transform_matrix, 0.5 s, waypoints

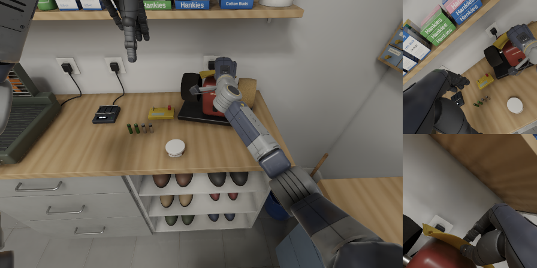R 823 -102 222, 80 -6 -59, 59 -4 80, 0, tips 15 34 125, 17 49 125, 6 45 63, -10 43 55, -22 42 51. L 524 110 434, 0 0 -100, -100 0 0, 96, tips 15 12 123, 21 -106 124, 4 -106 125, -13 -107 122, -28 -104 102. Camera 117 -3 570, 72 -3 -70, -4 -100 0
right matrix: 0.074 0.592 0.802 0.823 0.997 -0.045 -0.059 -0.102 0.001 0.804 -0.594 0.222; gripper: 0.000; thumb: 0.015 0.034 0.125; index: 0.017 0.049 0.125; middle: 0.006 0.045 0.063; ring: -0.010 0.043 0.055; little: -0.022 0.042 0.051
left matrix: 0.000 -1.000 -0.003 0.524 -1.000 0.000 0.001 0.110 -0.001 0.003 -1.000 0.434; gripper: 0.096; thumb: 0.015 0.012 0.123; index: 0.021 -0.106 0.124; middle: 0.004 -0.106 0.125; ring: -0.013 -0.107 0.122; little: -0.028 -0.104 0.102

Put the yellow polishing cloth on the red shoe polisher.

right matrix: 0.074 0.587 0.806 0.812 0.997 -0.044 -0.059 -0.100 0.001 0.808 -0.589 0.214; thumb: 0.016 0.051 0.120; index: 0.019 0.036 0.119; middle: 0.006 0.044 0.063; ring: -0.011 0.042 0.056; little: -0.022 0.042 0.050
left matrix: 0.000 -1.000 -0.002 0.524 -1.000 0.000 0.001 0.110 -0.001 0.002 -1.000 0.434
